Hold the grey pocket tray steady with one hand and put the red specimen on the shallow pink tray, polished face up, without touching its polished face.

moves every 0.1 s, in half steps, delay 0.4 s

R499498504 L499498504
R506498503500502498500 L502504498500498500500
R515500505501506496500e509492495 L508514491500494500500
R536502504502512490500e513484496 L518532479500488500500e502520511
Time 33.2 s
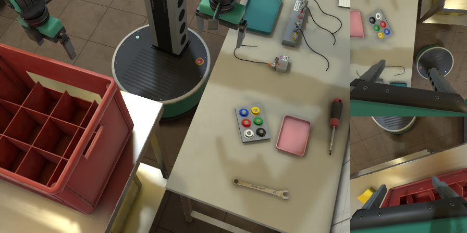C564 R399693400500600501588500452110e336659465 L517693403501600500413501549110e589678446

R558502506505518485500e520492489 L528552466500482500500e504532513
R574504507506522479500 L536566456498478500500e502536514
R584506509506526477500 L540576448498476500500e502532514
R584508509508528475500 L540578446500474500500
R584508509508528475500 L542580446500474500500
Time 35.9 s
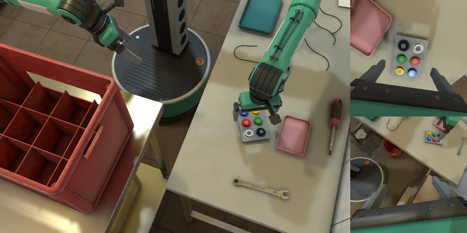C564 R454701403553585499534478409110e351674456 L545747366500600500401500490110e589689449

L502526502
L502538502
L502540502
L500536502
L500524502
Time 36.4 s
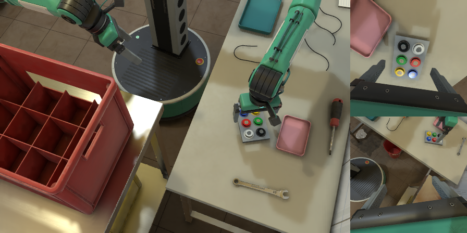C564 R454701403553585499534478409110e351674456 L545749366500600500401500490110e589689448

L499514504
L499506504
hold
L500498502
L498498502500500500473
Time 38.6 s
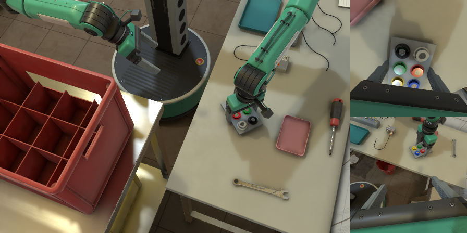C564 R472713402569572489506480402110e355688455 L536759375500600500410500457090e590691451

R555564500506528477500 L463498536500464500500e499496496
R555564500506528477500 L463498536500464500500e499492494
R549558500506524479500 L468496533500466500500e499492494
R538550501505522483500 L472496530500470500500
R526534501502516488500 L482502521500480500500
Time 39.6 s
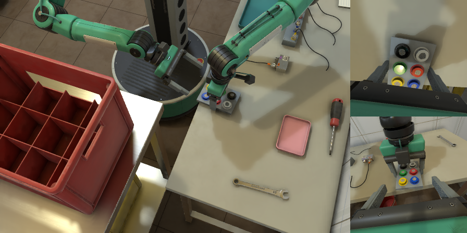C564 R500744401580545461457499410110e372724463 L519759392500600500454500411090e590692452

hold
L500498502500500500520
hold
hold
L499498504
R500500502 L499492504
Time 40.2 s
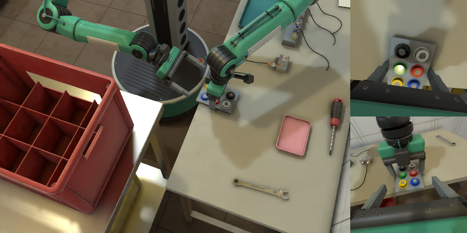C564 R501745401581544460455500411110e373726464 L518760392500600500455500411090e590692451

R502506502 L499478504
R501516504 L500464502502504502500
R503526505 L498456500505510505500
R506532501 L496464499509518508500
R510530500 L494482499514526513500
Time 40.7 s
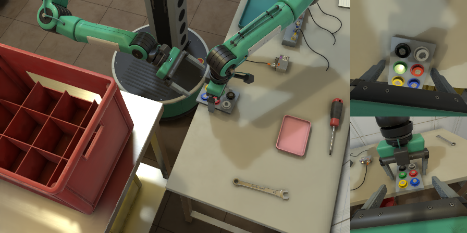C564 R501746401581544460455500411110e373726464 L518759392500600500455500411110e590692451

R513526498 L494494497516530515460
R515520497500500502500 L494498497516532515460
R517514495 L494498499516532515460
R517510493 L494496499516530515462
R515508495 L496496497516530513500
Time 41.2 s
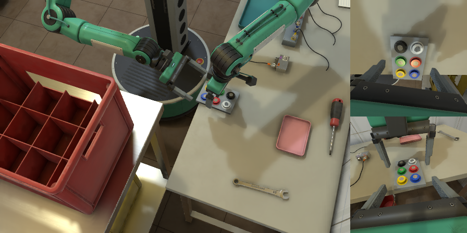C564 R503753401581544460455500411110e376729465 L518752392493599509442503419109e590692451

R511504498e514488490 L496496497516532513500
R506502499e510488492 L494494499516532515500
R502500500e507494497 L496494499516530515500
R502500502500500500474e504498499 L496496499514528513500
R500498502e502498498 L496496499512526512500
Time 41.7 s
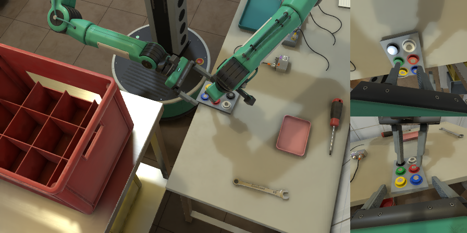C564 R508757399580544460455500410110e381729465 L517752390486595528420505440040e588686444

Re502498498 L498496500510522510500
L500496500507514507500
L500496502504506503500
hold
hold
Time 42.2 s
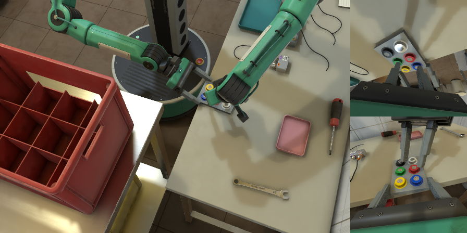C564 R508758398580544460455500410090e382728464 L516751389484588544407501464040e582674434

L499498504500500500500
hold
L502502502
L502512502
L502520502
L502520502498502500500
L500514502
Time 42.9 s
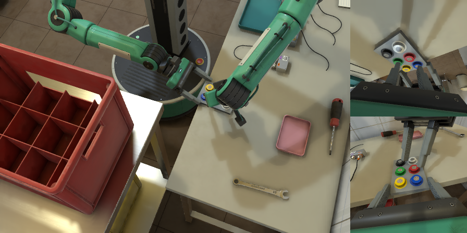C564 R508758398580544460455500411090e382728464 L516751389484586548405500469040e580670431

L499506504500500500500
hold
L500498502
L500498502500500500481
hold
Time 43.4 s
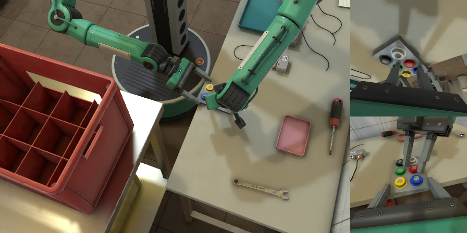C564 R508758398580544460455500411090e382728464 L516756389485587547405500469040e579669429

hold
hold
hold
hold
L499486504
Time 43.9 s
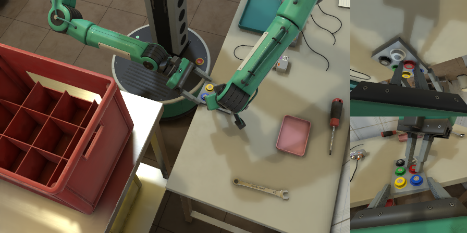C564 R508758398580544460455500411090e382728464 L516756389485586548405500469024e578668428

L499472504
L499458504
L504454501500502500500
L524460488500512500500
L549470476500522500500
L569486465500530500500
L583498458500534500500
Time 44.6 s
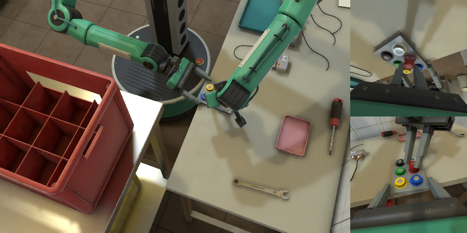C564 R508758398580544460455500411090e382728464 L516751389484586548405500469024e580670431

L587504454498538500500
L587506454498538500500
L589506455498538498500
L587504454498538498500
L587504454498538498500
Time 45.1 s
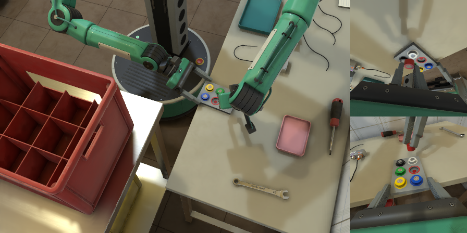C564 R508758398580544460455500411090e382728464 L530746381494586550401499489024e579668430

L588506453498540498500
L588506453498540500500
L588504453498538500500
L579504457498534498500
L565504465498530498500
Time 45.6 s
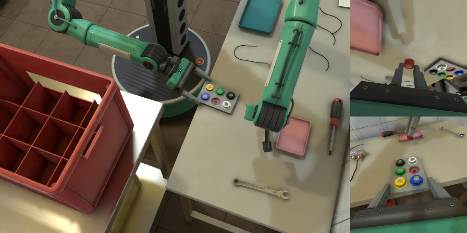C564 R508758398580544460455500411090e382728464 L554748368511587549403499524024e574662423

L545502475498522498500e476498477
L529498487498512498500e479496480
L513496494498506500500e484496485
hold
hold
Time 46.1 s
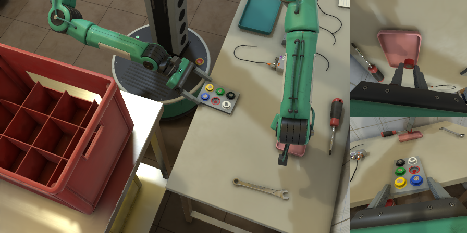C564 R508758398580544460455500411090e382728464 L575750355526586543416499554024e567661417

L499498504
hold
hold
hold
L499496506
hold
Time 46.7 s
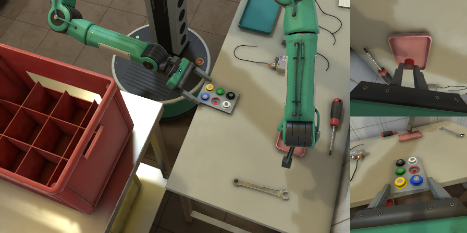C564 R508758398580544460455500411090e382728464 L579750353529587541419500559024e565660415

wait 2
L499504504
L499512504
L499518504
L499520504
L499518504
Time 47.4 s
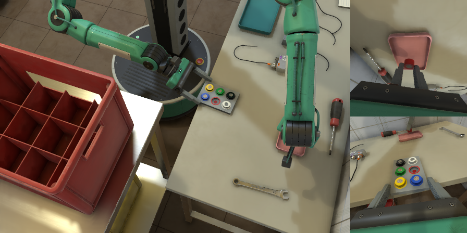C564 R508758398580544460455500411090e382728464 L579750353529587541419500559024e565660415

L500512502
L498504502
hold
hold
hold
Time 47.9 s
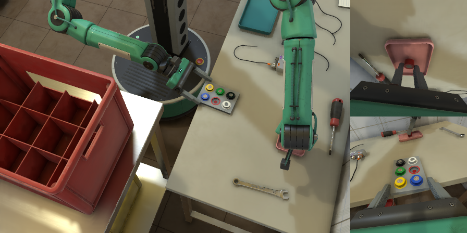C564 R508758398580544460455500411090e382728464 L579756353529587541419500559024e563662413

L499500504500500500522
hold
hold
hold
L499486504
L499474504
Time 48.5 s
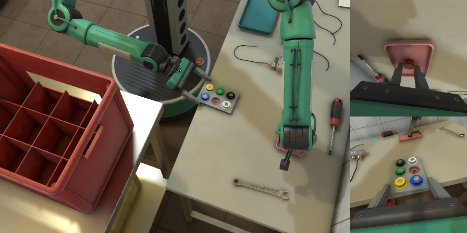C564 R508758398580544460455500411090e382728464 L579756353529587541419500559038e563662413

R499498504500500500520 L495460507498496500500
L485446514496490499500
L472452521494480499500
L461474528491472496500
L456494533489466496540
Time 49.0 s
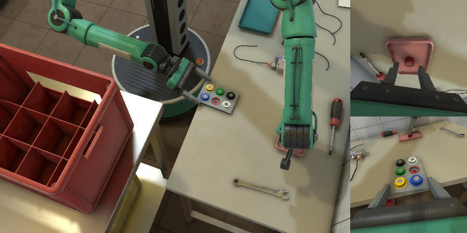C564 R508758398580544460455500411090e382728464 L579754353529587541419500558046e564661414

L453500534489464496540
R495494505 L453500534490464498540
R486486510 L454500532490464498530
R471476515 L453500534488464498500
R453462524 L453500534488464498500
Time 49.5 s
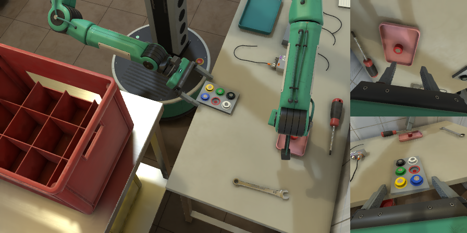C564 R508758398580544460455500410110e382728464 L570747359522590539408506538069e572659422

R446456531 L455500535488464498500
R446456531 L455500535488464498500
R455464525 L453502534490464498500
R471474515 L456502533491464496500
R484486509 L458500533489464496500
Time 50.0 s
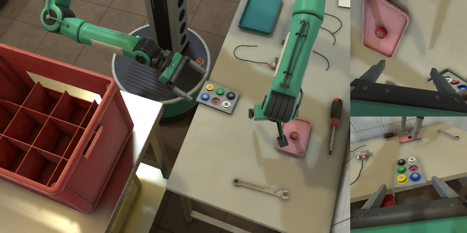C564 R501752402580544460455500411110e375729465 L558747367512593534401511504110e581668432

R493492505 L456500533488464498500
L456500533488464498500e506530525
L456500531489464496500e507508519
L456500531489464496500e505514519
L456500529488464498500e502524521
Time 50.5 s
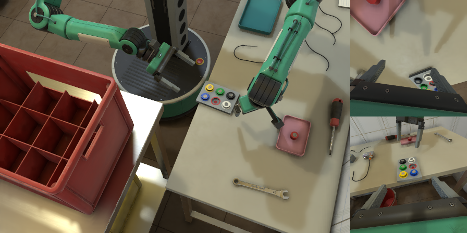C564 R492745406580544460455500411110e364728467 L545748375504597526406512469110e586693443

L456500531488464498500
L456500531488464498500
L456500529488464498500
L456498529488464498500
L458498529488466498500
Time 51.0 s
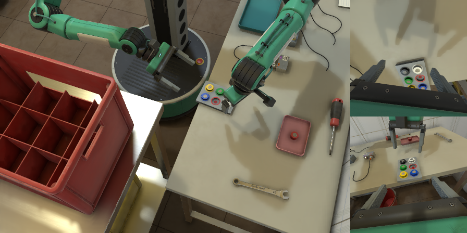C564 R492745406580544460455500410110e364728467 L534749383500599515422509438110e587700450

L465500526490470498500
L472500519492478499500
L481498513496486497500
L490498508498492500500
L495498505
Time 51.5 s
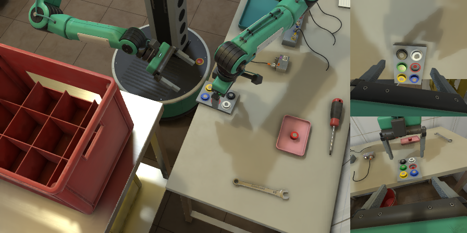C564 R492745406580544460455500410110e364728467 L522749390499600503446502416110e587707455

hold
hold
hold
hold
hold
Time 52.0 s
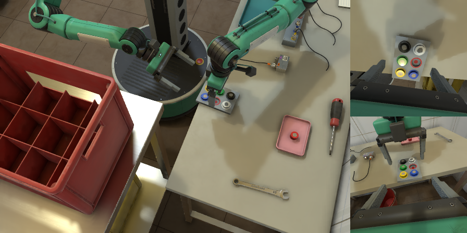C564 R492745406580544460455500410110e364728467 L519749393500600500455500411110e587709455

hold
L500498502
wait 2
L500508500
L500520500
L498532502e500496498
L497538504
L500532502
L500522502
L500510502
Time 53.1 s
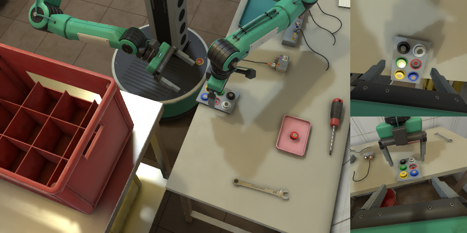C564 R492745406580544460455500410110e364728467 L519753392500600500454500411110e586709455

L500502502
hold
L500498502500500498473
hold
hold
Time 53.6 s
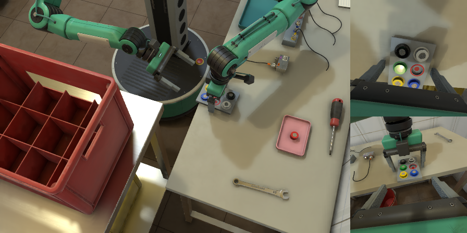C564 R492745406580544460455500410110e364728467 L519760392500600500454500411110e587709456

hold
L499498504
hold
L499498504498500500504
hold
L500498502
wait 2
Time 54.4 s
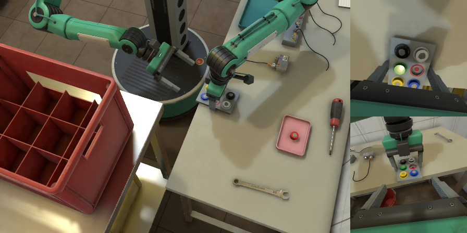C564 R492745406580544460455500410110e364728467 L519760392500600501454501411090e587709455

L502494498500502500500
L507490493500508500500
L517490485498518500500
R499498504 L526492478498528500500
L532494471500534500500
L534496469500536500500
L534496467500538500500
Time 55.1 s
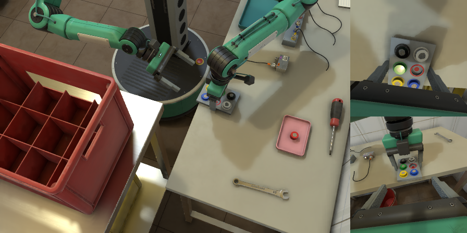C564 R492745406580544460455500410110e364728467 L520759391500600500452501412090e587708455

L536498468498538500500
L536496468498538500500
L534496467500536500500e504476489
L534496467500536500500e503472484
L534496469498538500500
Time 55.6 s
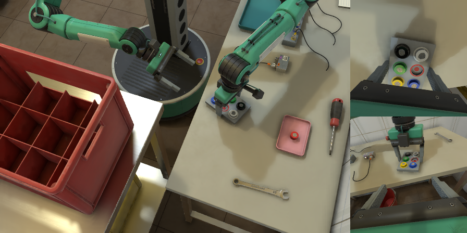C564 R492745406580544460455500410110e364728467 L528759383500600500427500431090e587706455

L534496469498538500500
L534496469500536500500
L532496471500534500500
L527498476498530500500
L517502487498520500500
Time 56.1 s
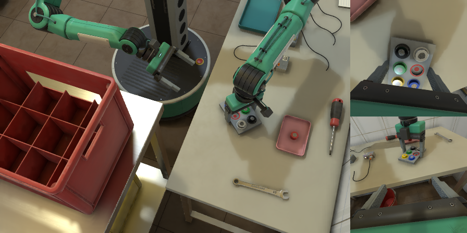C564 R492745406580544460455500410110e364728467 L537759373500600500408500461090e588701452

L509504494498510500500
hold
hold
L500500502500500500500
hold
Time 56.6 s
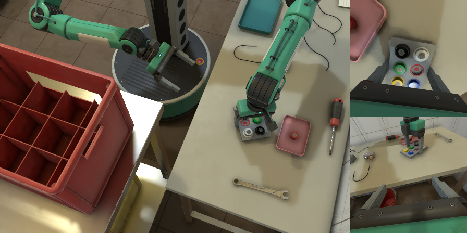C564 R492745406580544460455500410110e364728467 L545759366500600500401500488090e588698449

hold
L500500502500500502520
hold
L499500504
hold
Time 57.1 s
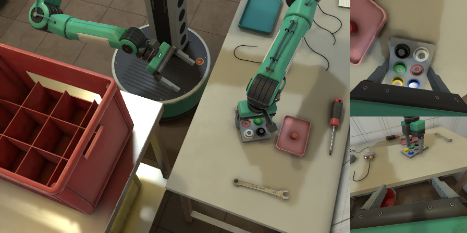C564 R492745407580544460455500410110e364728467 L545760366501600500401501490090e588697449

hold
L500486502
L500474502
L499452504
L499432504
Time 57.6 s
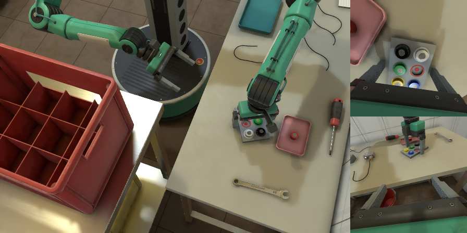C564 R492745406580544460455500410110e364728467 L546760366500600500401500490110e588697449

L500428502
L500434502
L500450502
L499468504
L499486504
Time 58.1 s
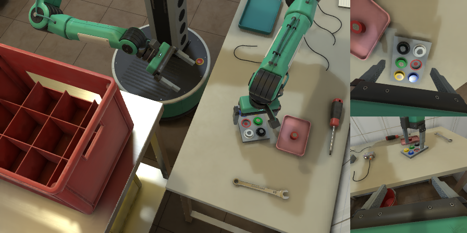C564 R492745406580544460455500410110e364728467 L546751366500600500401500490110e588698449

L500494502
hold
hold
hold
hold
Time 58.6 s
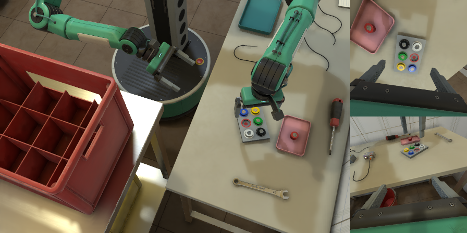C564 R492745406580544460455500410110e364728467 L545740366500600500401500490110e588697449

hold
hold
hold
hold
hold
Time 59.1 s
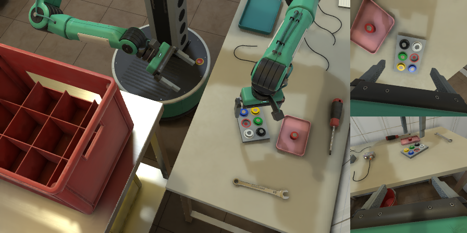C564 R492745406580544460455500410110e364728467 L546740366500600500401500490110e588697448

hold
hold
hold
hold
hold
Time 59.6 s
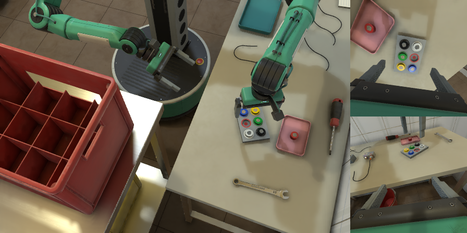C564 R492745406580544460455500410110e364728467 L546740365500600500401500490110e588697448

done
